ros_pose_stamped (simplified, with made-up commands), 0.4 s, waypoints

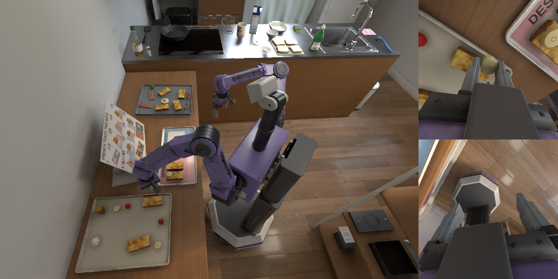R 379 -191 183, 0 0 -100, 0 -100 0, 94. L 406 387 82, 1 1 -100, -44 -90 -1, 28. Base. Camera -46 565 1044, 33 -50 -80, -82 -57 2
right_pose: {position: {x: 0.3785, y: -0.1908, z: 0.1830}, orientation: {x: 1.000, y: 0.001, z: 0.000, w: 0.001}}
right_gripper: {position: 0.0940}
left_pose: {position: {x: 0.4056, y: 0.3869, z: 0.0823}, orientation: {x: -0.974, y: 0.227, z: -0.002, w: 0.004}}
left_gripper: {position: 0.0282}
base: {forward: 0.0000, left: 0.0000, turn_left: 0.000}

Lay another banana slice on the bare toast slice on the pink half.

right_pose: {position: {x: 0.3785, y: -0.1909, z: 0.1831}, orientation: {x: 1.000, y: 0.001, z: 0.001, w: 0.000}}
left_pose: {position: {x: 0.4397, y: 0.2505, z: 0.0826}, orientation: {x: -0.981, y: 0.193, z: -0.003, w: 0.001}}
left_gripper: {position: 0.0273}
